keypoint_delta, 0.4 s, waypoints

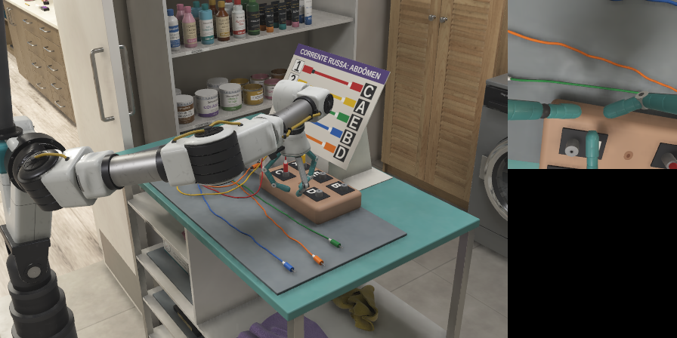R 81 759 1353, 4 100 6, -26 -5 97, 29, tips 0 -21 168, 18 10 167, -18 10 167. Base. Camera 832, -2 44 90, 100 4 0

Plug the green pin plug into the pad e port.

R514539405539475439524505420t500501499i501500500m500500500
